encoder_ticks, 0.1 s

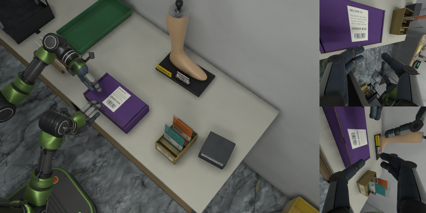R joints -26 -1 131 -6 -109 14, 530 -53 201, 87 15 -47, 47 6 88, 35, tips 0 -27 145, 12 25 147, -12 25 147. L joints 0 19 99 75 -91 115, 587 35 204, 11 -59 -80, 4 -80 59, 40, tips 0 29 145, 12 -28 147, -12 -28 146. Torso joints 632. Base. Camera 379 -602 1267, 29 33 -90, 74 -67 0
1754,2038,3536,1984,811,2209,35,0,-27,145,12,25,147,-12,25,147,2052,2266,3177,2906,1009,3357,40,0,29,145,12,-28,147,-12,-28,146,632,0,0,2048

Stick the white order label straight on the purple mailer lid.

done
